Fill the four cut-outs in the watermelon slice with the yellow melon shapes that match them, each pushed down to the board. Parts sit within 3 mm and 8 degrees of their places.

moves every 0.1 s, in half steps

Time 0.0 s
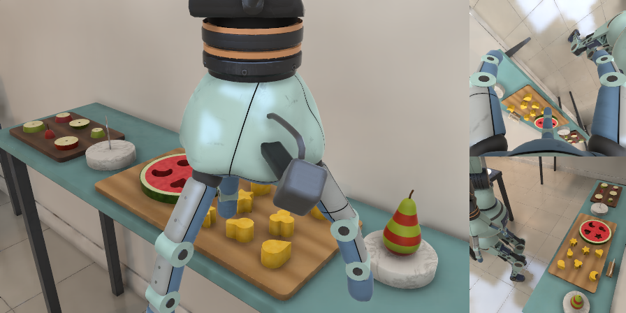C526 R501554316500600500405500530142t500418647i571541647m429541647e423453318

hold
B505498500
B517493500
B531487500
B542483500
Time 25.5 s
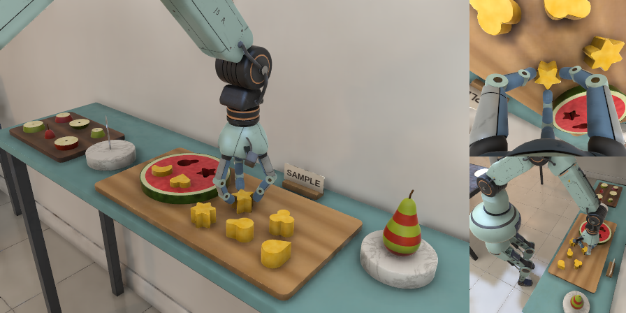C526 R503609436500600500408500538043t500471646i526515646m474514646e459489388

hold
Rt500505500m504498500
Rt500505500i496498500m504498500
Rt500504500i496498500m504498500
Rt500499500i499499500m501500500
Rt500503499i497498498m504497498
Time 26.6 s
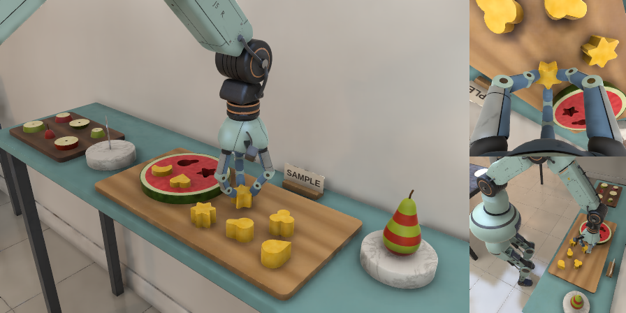C526 R503606436500600500408500538030t500478646i520512646m480511646e458486387

R484456523500492500500
R467466553500482500500
R446480579500474500500
R435496597500468500500
R435508597500468500500
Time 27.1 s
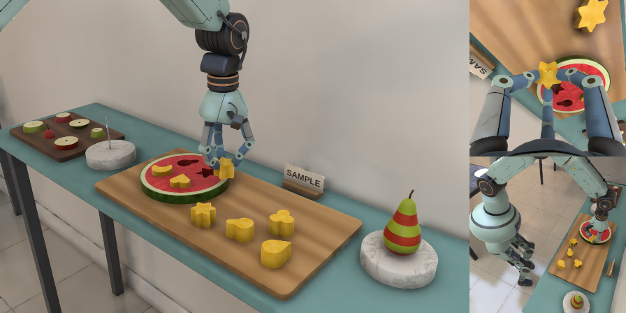C526 R492598452500600500402500520030t500478646i520512646m480511646e451487392

R447512578500474500500
R464508553500482500500
R481504528
R494500508502498501500
hold
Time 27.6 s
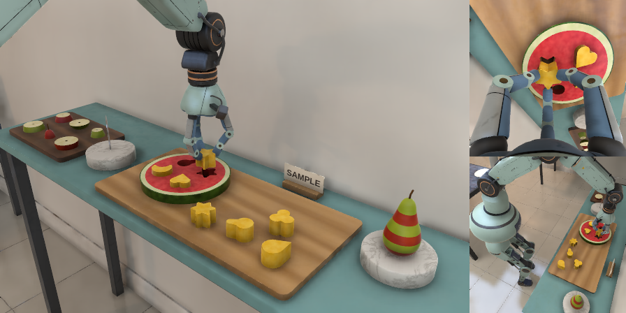C526 R483600464500600499400500506030t500478646i520512646m480511646e447493399

R501500498
R501502498
R503510500
R503516500500498500500
R503518502
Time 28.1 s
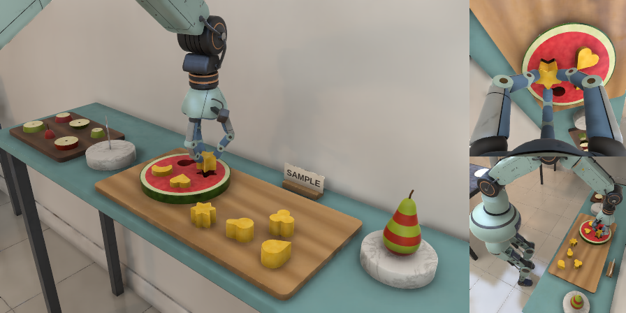C526 R483602464500600500400500506030t500478646i520512646m480511646e448494399

R502514504
R497508500
R494504498
R498502496
R501504496
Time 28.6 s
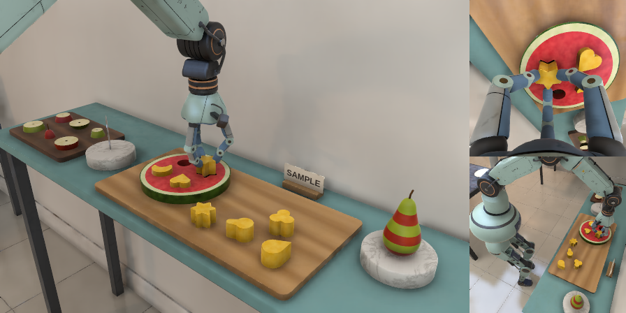C526 R483604464500600500400500505030t500478646i520512646m480511646e448495400

R504502498
R504502501
R502502504
R499504504
R499510502
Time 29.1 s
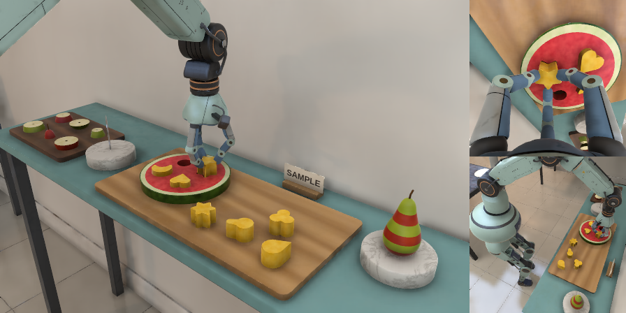C526 R484605464500600500400500505029t500478646i520512646m480511646e448496400

R498516499
R500520497
R500520500
R500512500
hold
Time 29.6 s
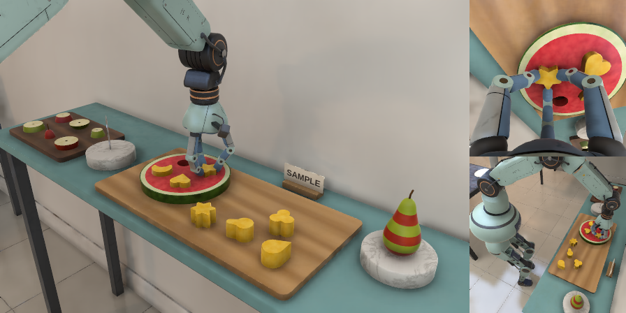C526 R483609464500600500400500505029t500478646i520512646m480511646e449498401

hold
Rt500504498i495496498m505497498
Rt500501499i498499499m502499499
R500498500t500499500i501501500m499501500
R500494500t500497500i503502500m497502500
R500480500t500496500i503502500m496502500
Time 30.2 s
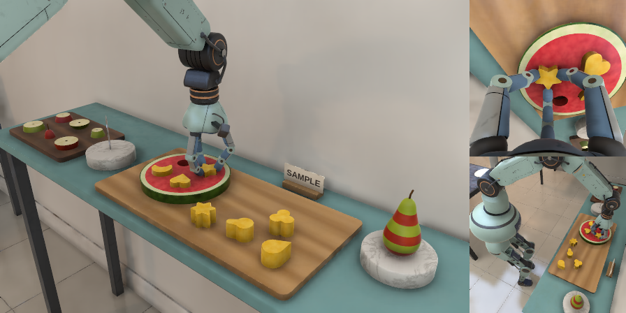C526 R483609464500600500400500505033t500476646i522513646m479512646e449498401

R501466498
R505460486500502500500t500497500
R512460469500504500500i501500500
R521470440500508500500t500498500
R531484415500512500500
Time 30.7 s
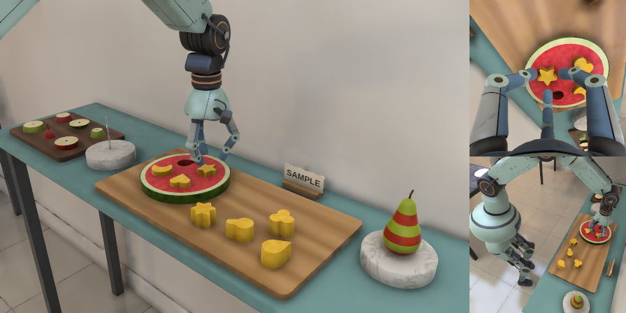C526 R486600457500600500400500509040t500472646i524514646m476514646e448489395

R537492397500514500500t500499501i501500501
R541496385500516500500
R541500385498516499500
R540502387497516500500m499501501
R538502395497514500500
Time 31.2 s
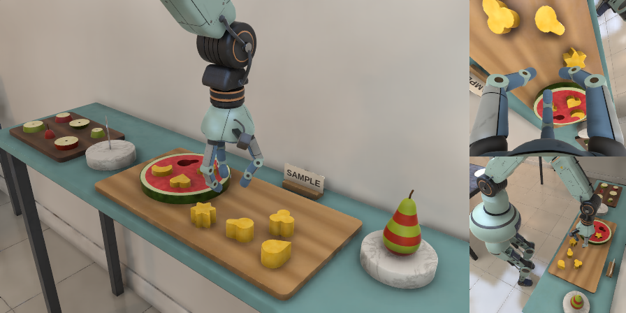C526 R497599427500600501403500523042t500471647i525514647m475514646e453477381

R535504406500512500500
R524506433500508500500
R516504457498506499500
R508502481
hold
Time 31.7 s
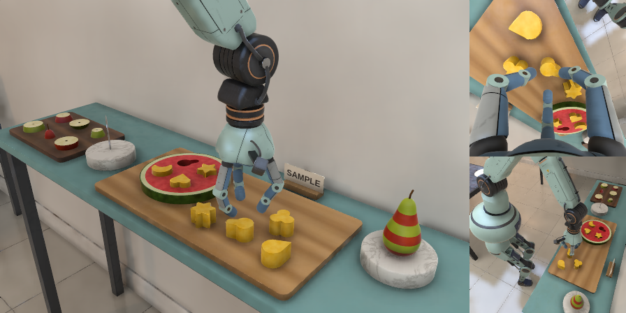C526 R503600411500600501405500530043t500471647i525514647m474515647e456474374

hold
R500512500499490502500
R500524497499484502500
R501532498500488500500
R500536500
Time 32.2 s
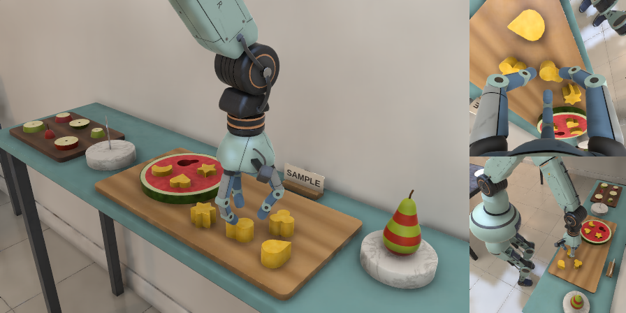C526 R503604410500600500403500523043t500471647i525514647m474515647e458476376

R500532500
R500522500
R500510500
hold
hold
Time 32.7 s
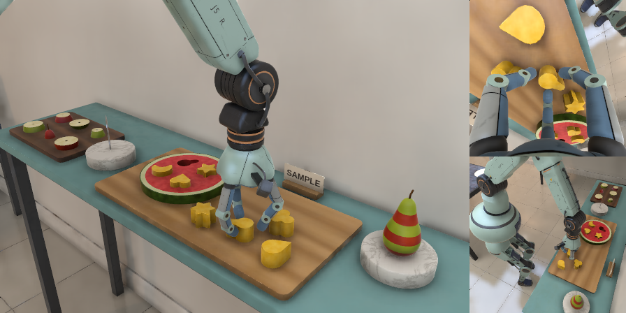C526 R503609410500600500403500522043t500471647i525514647m474515647e460479377

R500500500t500506500i495497500m505497500
hold
Rt500506500i495497500m505497500
Rt500506500i495497500m505497500
Rt500506500i495497500m505497500
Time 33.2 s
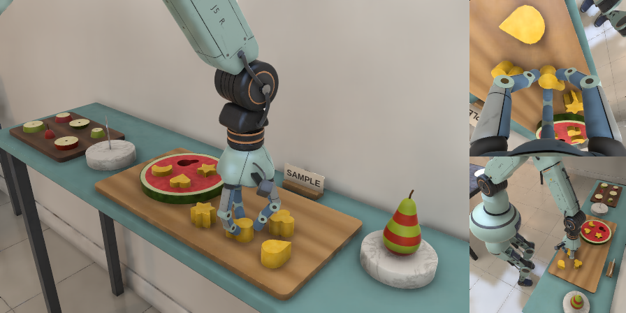C526 R503609410500600500403500522030t500478648i520511648m480512648e460479377

Rt500503498i496498498m504498498
Rt500505497i492495496m508495496
Rt500507496i490495495m510494495
R500498500m509495496
R500484500i491495496
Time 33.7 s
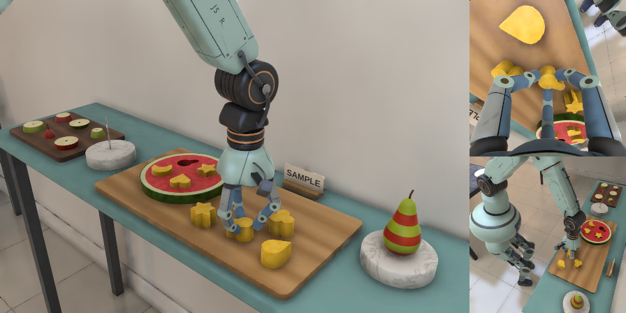C526 R503609410500600500403500522028t500479646i519511647m481511647e460479377

R500466500
R499456502500502500500t500506498
R496456505500506500500
R495464514500512500500
R491476518500520500500
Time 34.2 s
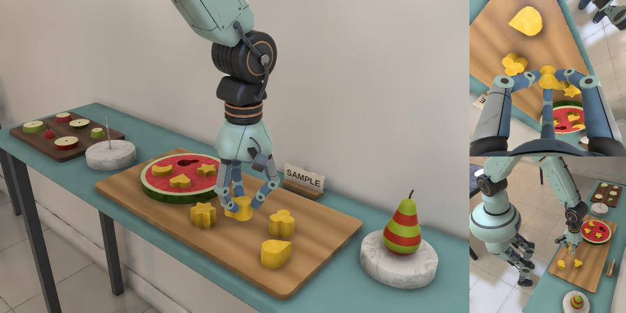C526 R502598412500600500404500529028t500479647i519511647m481511647e455473374

R486490527500532500500
R482498536499542502500
R477500546499552502500
R474500553500562500500
R468500561500570500500
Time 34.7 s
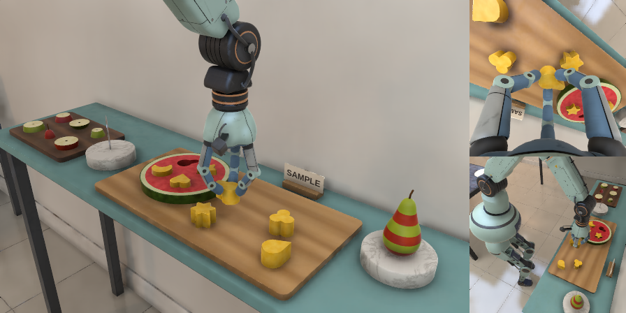C526 R496598424500600500429500570028t500479647i519511647m481511647e452475379

R468500564500574500500
R468500567500578500500
R467500565500578500500
R466500567503578500500
R467500565502578501500
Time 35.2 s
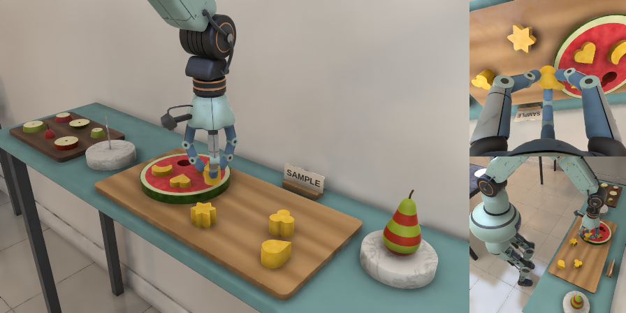C526 R487598442500600500493500600028t500479647i519511647m481511647e448479387

R468500567500578500500
R468500567500578500500
R467500565500578500500
R468500564502576501500
R468500564502576501500
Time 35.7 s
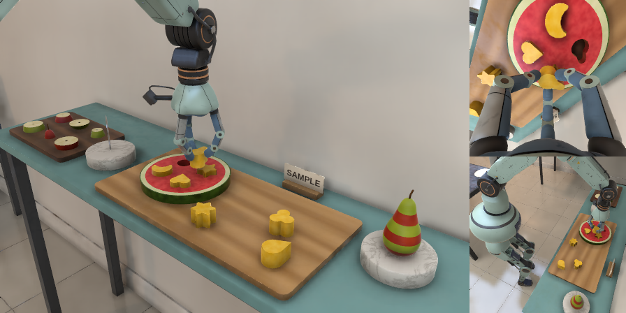C526 R479597458500600500555501583028t500479647i519511647m481511647e445486395

R468502561500572500500
R473502555501564498500
R477502546501554498500
R482506536500544500500
R486510527502534501500
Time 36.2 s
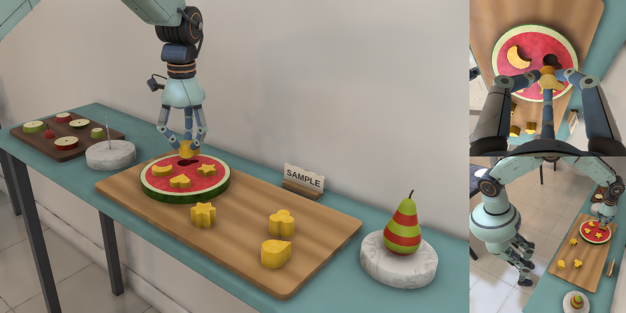C526 R471599473500600499592500538028t500479647i519511647m481511647e442494402

R491510518502522501500
R496508512500512500500
R498506506
R499502502501502498500
hold
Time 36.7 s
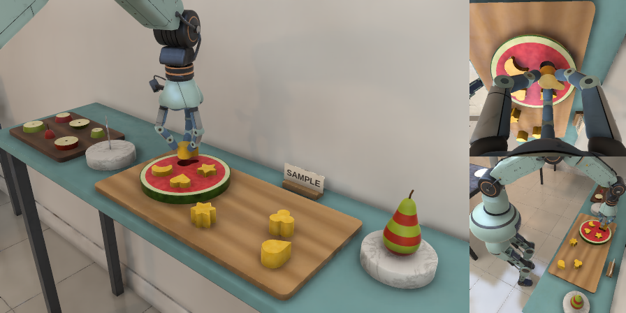C526 R470600475500600500595500530028t500479647i519511647m481511647e441497404

hold
R500508500500504500500
R499514502500506500500
R500516503500504500500
R500514503
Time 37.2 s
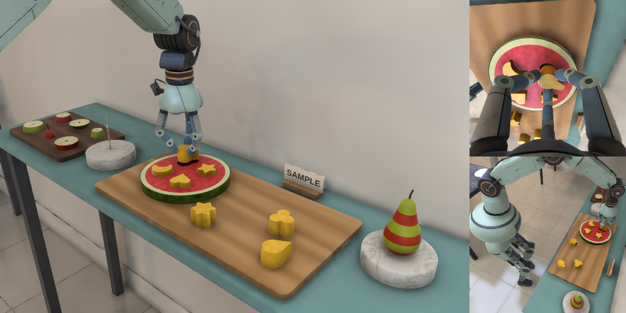C526 R470602475500600500596500527028t500479647i519511647m481511647e441498405

R499510502
R496506499
R498504496
R502502494
R505502496
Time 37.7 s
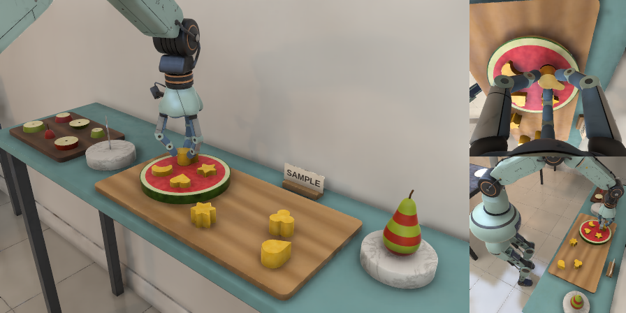C526 R470604475500600500596500527028t500479647i519511647m481511647e441499405

R504502501
R502502504t500505498i492496496m507495496
R499504504t500504498i493497497m505496497
R499510502
R498516499t500505498
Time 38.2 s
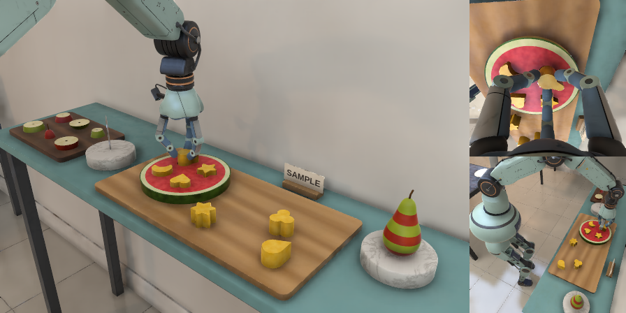C526 R470606475500600500596500527028t500478646i519510646m480510646e442500405

R498520499m507497497
R500520500
R500514500
hold
hold
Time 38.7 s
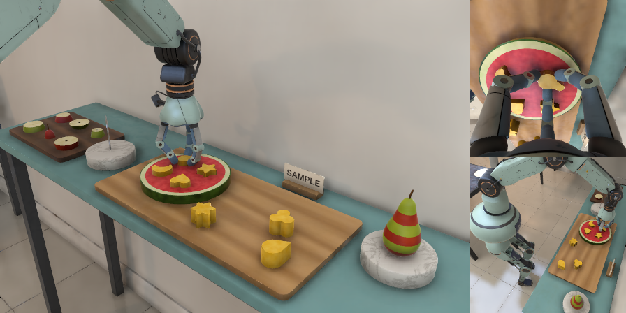C526 R470609475500600500596500527028t500478646i519510646m480511646e442502406

hold
Rt500503499i497498499m504498499
R500498500t500501500i499500500m501500500
R500496500t500498500i502501500m498501500
R500494500t500496500i503502500m496502500
R500484500t500489500i510506500m491505500
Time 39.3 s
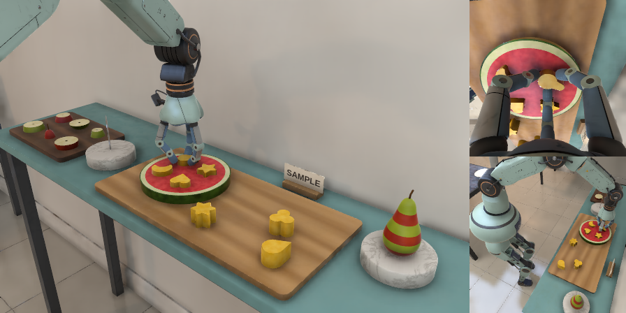C526 R470609475500600500596500527033t500476647i521512647m478512647e442501406

R500470500t500478500i519511500m482511500
R496452495t500470500i527516500m474516500
R489434489t500466500i531518500m469518500
R481424482t500465499i533519499m467519499
R476420479t500476500
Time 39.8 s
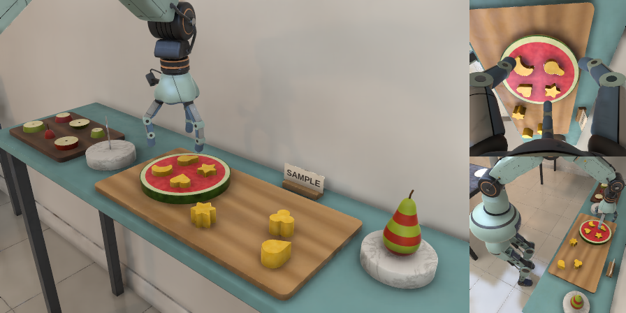C526 R468596474500600500596500527108t500437648i553531648m447531648e439491401

R478426480
R482432484t500495499
R487448490
R494464495t500499499i501501500
R498484499
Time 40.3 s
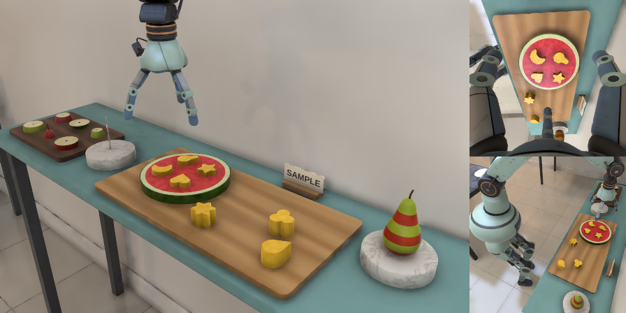C526 R464578469500600500596499527142t500418646i571541646m430540646e435481395

hold
R502500501
hold
hold
hold
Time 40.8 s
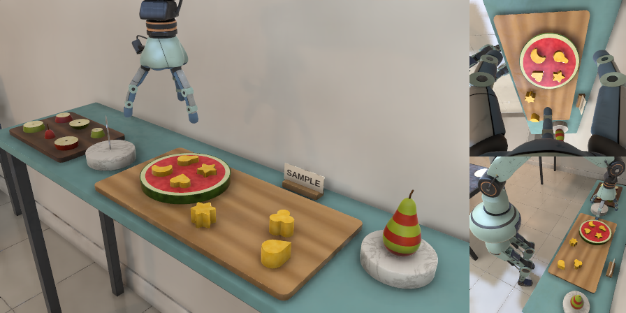C526 R464577469500600500596500527142t500418646i571541647m430540646e435481394

hold
hold
hold
hold
hold
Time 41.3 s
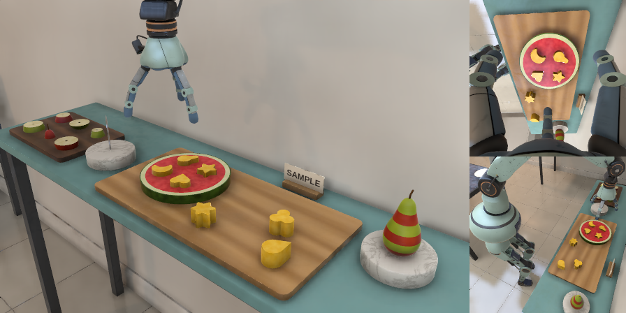C526 R464577469500600500596500527142t500418646i571541647m430540646e435481394

done
